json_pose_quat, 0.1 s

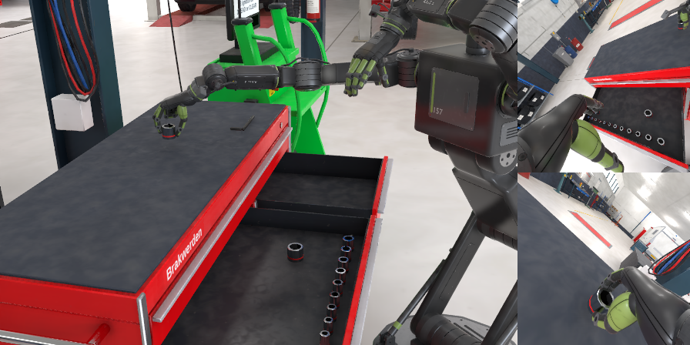R 697 -577 1024, 21 -14 -97, 80 -54 26, 35, tips 15 20 124, 24 70 125, 7 70 125, -10 42 57, -22 41 52. L 359 -46 1221, 0 0 -100, -100 0 0, 96, tips 15 12 123, 21 -106 124, 4 -106 125, -13 -107 122, -28 -104 102. Camera 1309 1098 1606, -45 -81 -38, -87 49 -3
{"right": {"position": [0.697, -0.577, 1.024], "rotation": [0.113, 0.876, 0.464, 0.061], "gripper": 0.035, "thumb": [0.015, 0.020, 0.124], "index": [0.024, 0.070, 0.125], "middle": [0.007, 0.070, 0.125], "ring": [-0.010, 0.042, 0.057], "little": [-0.022, 0.041, 0.052]}, "left": {"position": [0.359, -0.046, 1.221], "rotation": [0.000, 0.707, -0.707, -0.001], "gripper": 0.096, "thumb": [0.015, 0.012, 0.123], "index": [0.021, -0.106, 0.124], "middle": [0.004, -0.106, 0.125], "ring": [-0.013, -0.107, 0.122], "little": [-0.028, -0.104, 0.102]}}

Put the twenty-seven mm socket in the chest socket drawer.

{"right": {"position": [0.697, -0.576, 1.026], "gripper": 0.020, "thumb": [0.017, 0.042, 0.119], "index": [0.023, 0.060, 0.123], "middle": [0.006, 0.061, 0.122], "ring": [-0.011, 0.043, 0.056], "little": [-0.022, 0.042, 0.051]}, "left": {"rotation": [0.000, 0.707, -0.707, 0.000]}}
